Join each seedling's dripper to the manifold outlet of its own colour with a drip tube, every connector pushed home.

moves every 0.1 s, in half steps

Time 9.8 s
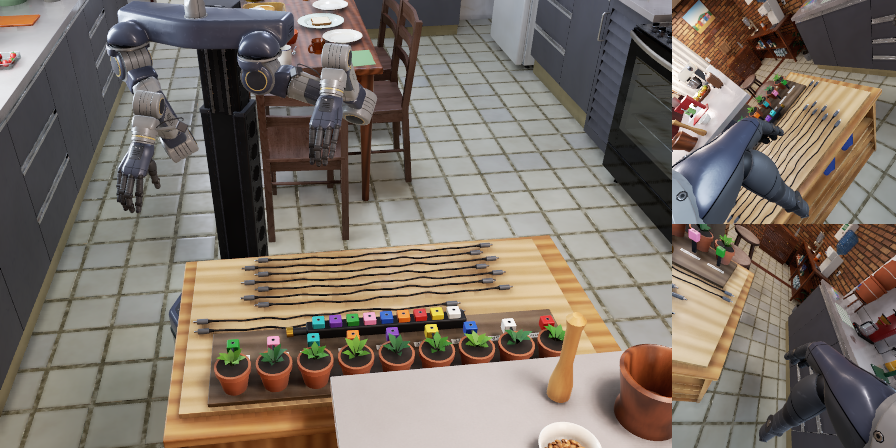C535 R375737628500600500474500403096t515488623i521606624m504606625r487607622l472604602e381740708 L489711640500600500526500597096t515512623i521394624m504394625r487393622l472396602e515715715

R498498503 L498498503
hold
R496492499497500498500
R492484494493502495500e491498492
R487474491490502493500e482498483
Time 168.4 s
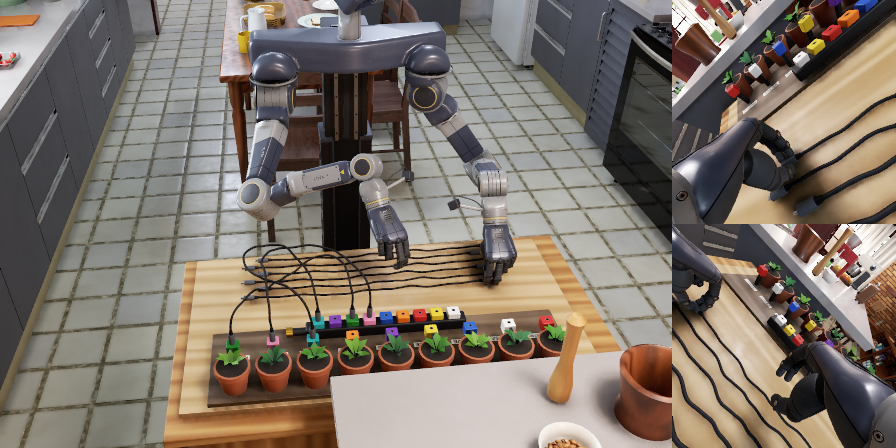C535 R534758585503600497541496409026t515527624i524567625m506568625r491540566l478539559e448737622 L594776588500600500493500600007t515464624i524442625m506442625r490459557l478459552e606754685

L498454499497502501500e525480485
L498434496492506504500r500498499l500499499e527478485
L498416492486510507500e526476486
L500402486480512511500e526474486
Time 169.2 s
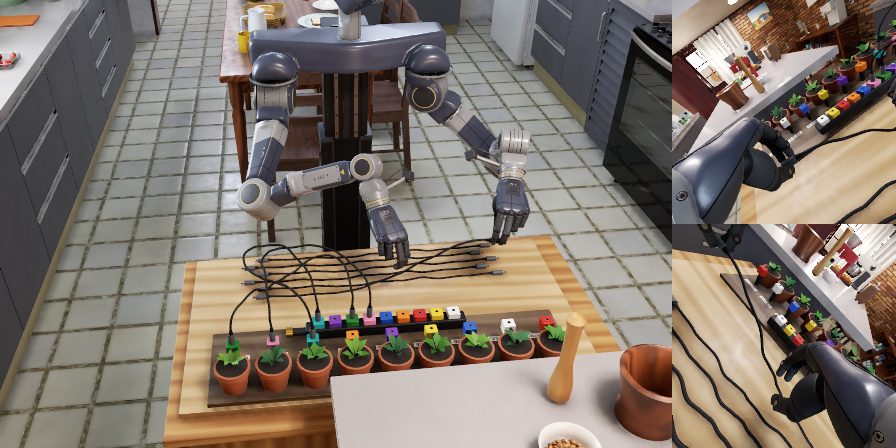C535 R534758585503600497542496409026t515527624i524567625m506568625r491540566l478539559e448737622 L594741581486597478506523597007t515464624i524442625m506442625r490457556l478458551e617743679

L500396483477514513500e520470477
L498396484477514513500e520470475
L498398489479512513500e518466474
L498398492480510511500e518464474
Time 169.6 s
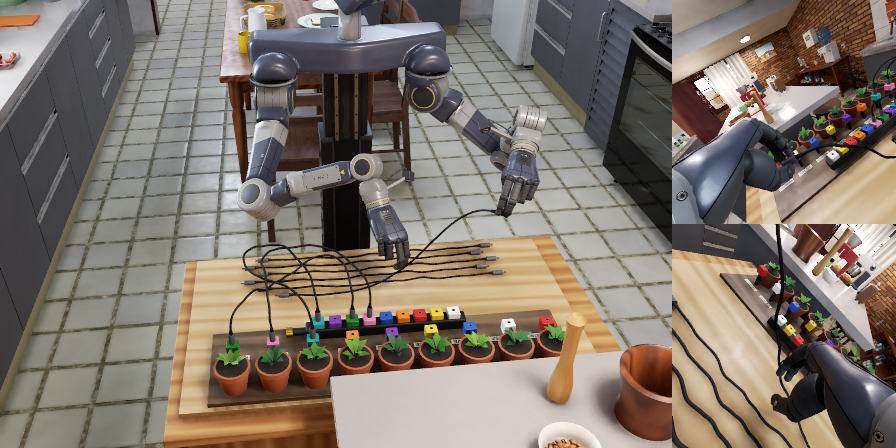C535 R534758585503600497541496409026t515527624i524567625m506568625r491540566l478539559e448737622 L594715577473589464513541590007t515464624i524442625m506442625r490457556l478458551e621736674

L499396494482510509500
L498396499484510509500
L497396498484508509500
L497396498484508509500e513452470
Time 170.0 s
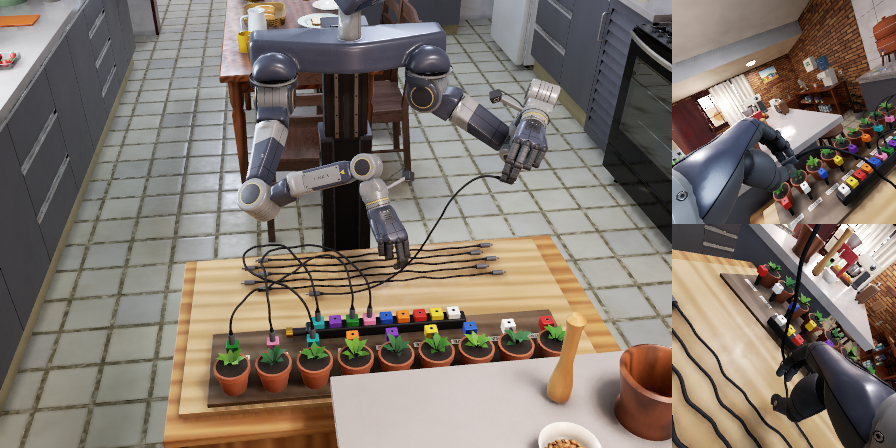C535 R534758585503600497541496409026t515527624i524567625m506568625r491540566l478539559e448737622 L594693575465582455516553584007t515464624i524442625m506442625r490457556l478458551e625727668

L496396499484508509500e514448473
L497396501484508509500e509448470
L498396499484510509500e504450466
L497396498484510509500e503448468
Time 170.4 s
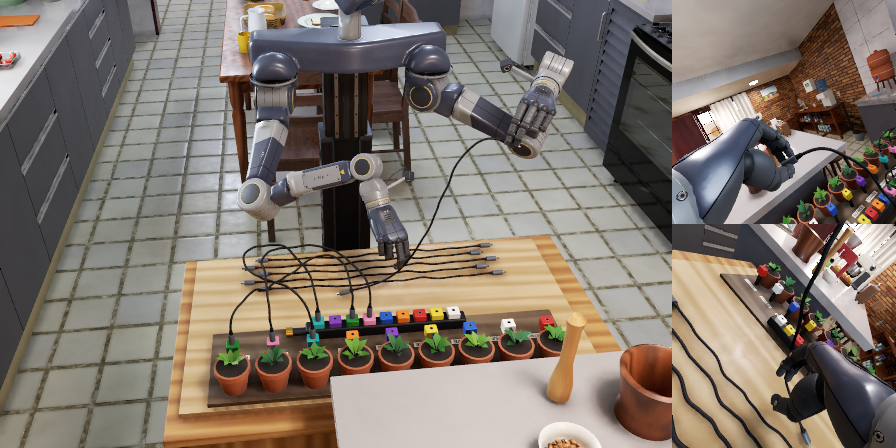C535 R534758585503600497541496409026t515527624i524567625m506568625r491540566l478539559e448737622 L593670574456574449518563576007t515464624i524442625m506442625r490457556l478458551e627715661

L497398498484508509500e500450471
L497402498486506507500e498448472
L496416499489506505500e497450476
L496434502493504503500
